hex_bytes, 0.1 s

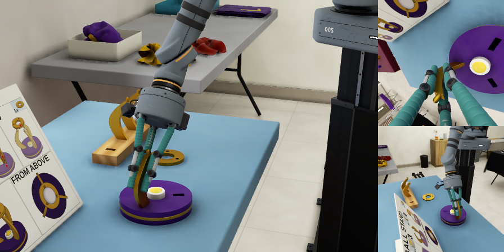R -96 528 1105, -25 81 -53, -16 51 85, 17. Camera 614, 1 34 94, 100 -2 0

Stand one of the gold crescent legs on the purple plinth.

8017FA7F48097FF802C7C
